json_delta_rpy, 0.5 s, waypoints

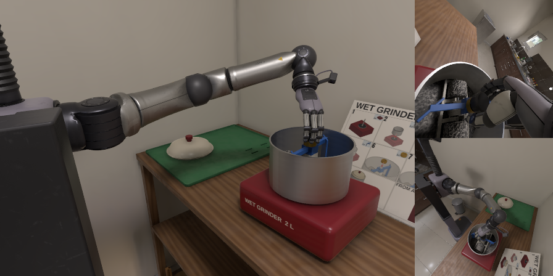R -5 -660 253, 0 1 -100, -93 38 0, 51, tips 12 7 104, 18 71 106, 4 71 106, -11 71 102. Base. Camera -568 -209 532, 89 -27 -38, -31 -95 -6

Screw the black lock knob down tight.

{"arm": {"position": {"x": 3.6, "y": 0.7, "z": -0.3}, "rotation": {"roll": -0.2, "pitch": -0.3, "yaw": 53.0}, "grip": 0.63, "thumb": {"thumb_x": 0.2, "thumb_y": 0.6, "thumb_z": -0.1}, "index": {"index_x": -0.1, "index_y": -0.3, "index_z": 0.0}, "middle": {"middle_x": 0.0, "middle_y": 0.0, "middle_z": 0.1}, "ring": {"ring_x": 0.0, "ring_y": 0.5, "ring_z": 0.0}}, "base": {"forward": -0.1, "left": 0.1, "turn_left": 0.0}}
